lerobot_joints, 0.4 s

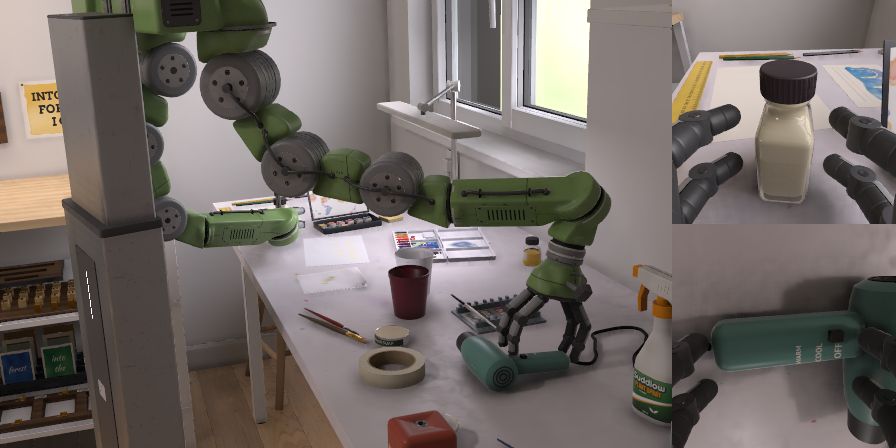R joints 46 33 34 25 122 134 -82, 409 -592 45, -26 7 -96, -93 25 27, 98, tips 18 -57 146, 18 57 147, -18 57 146, -18 -57 147. L joints 3 -29 30 80 77 71 -15, 444 430 43, 43 88 -17, 90 -44 0, 57, tips 19 37 146, 18 -37 146, -18 -37 146, -18 37 147. Torso joints 648. Base. Camera -527 -1574 649, 48 84 -27, 86 -51 -5
{"right_j1.pos": 46.3, "right_j2.pos": 33.4, "right_j3.pos": 33.8, "right_j4.pos": 25.2, "right_j5.pos": 122.2, "right_j6.pos": 133.8, "right_j7.pos": -81.9, "right_grip.pos": 78, "right_thumb_x.pos": 18.3, "right_thumb_y.pos": -57.1, "right_thumb_z.pos": 146.5, "right_index_x.pos": 18.4, "right_index_y.pos": 56.7, "right_index_z.pos": 146.6, "right_middle_x.pos": -18.4, "right_middle_y.pos": 56.7, "right_middle_z.pos": 146.5, "right_ring_x.pos": -18.4, "right_ring_y.pos": -56.8, "right_ring_z.pos": 146.6, "left_j1.pos": 2.6, "left_j2.pos": -29.0, "left_j3.pos": 30.2, "left_j4.pos": 80.1, "left_j5.pos": 77.0, "left_j6.pos": 70.9, "left_j7.pos": -15.0, "left_grip.pos": 46, "left_thumb_x.pos": 18.6, "left_thumb_y.pos": 36.8, "left_thumb_z.pos": 146.4, "left_index_x.pos": 18.4, "left_index_y.pos": -36.6, "left_index_z.pos": 146.5, "left_middle_x.pos": -18.4, "left_middle_y.pos": -37.0, "left_middle_z.pos": 146.1, "left_ring_x.pos": -18.4, "left_ring_y.pos": 36.8, "left_ring_z.pos": 146.6, "t1.pos": 648.0, "forward.pos": 0.0, "left.pos": 0.0, "turn_left.pos": 0.0}

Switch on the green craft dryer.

{"right_j1.pos": 46.3, "right_j2.pos": 34.4, "right_j3.pos": 31.2, "right_j4.pos": 25.7, "right_j5.pos": 123.6, "right_j6.pos": 131.7, "right_j7.pos": -80.3, "right_grip.pos": 78, "right_thumb_x.pos": 18.3, "right_thumb_y.pos": -56.5, "right_thumb_z.pos": 146.4, "right_index_x.pos": 18.4, "right_index_y.pos": 56.7, "right_index_z.pos": 146.5, "right_middle_x.pos": -18.4, "right_middle_y.pos": 56.8, "right_middle_z.pos": 146.3, "right_ring_x.pos": -18.4, "right_ring_y.pos": -56.5, "right_ring_z.pos": 146.5, "left_j1.pos": 2.5, "left_j2.pos": -29.0, "left_j3.pos": 30.1, "left_j4.pos": 80.0, "left_j5.pos": 77.0, "left_j6.pos": 71.0, "left_j7.pos": -15.1, "left_grip.pos": 46, "left_thumb_x.pos": 18.6, "left_thumb_y.pos": 37.3, "left_thumb_z.pos": 147.1, "left_index_x.pos": 18.4, "left_index_y.pos": -36.7, "left_index_z.pos": 146.4, "left_middle_x.pos": -18.4, "left_middle_y.pos": -37.3, "left_middle_z.pos": 146.1, "left_ring_x.pos": -18.4, "left_ring_y.pos": 37.3, "left_ring_z.pos": 146.6, "t1.pos": 647.9, "forward.pos": -0.2, "left.pos": -0.2, "turn_left.pos": 0.0}
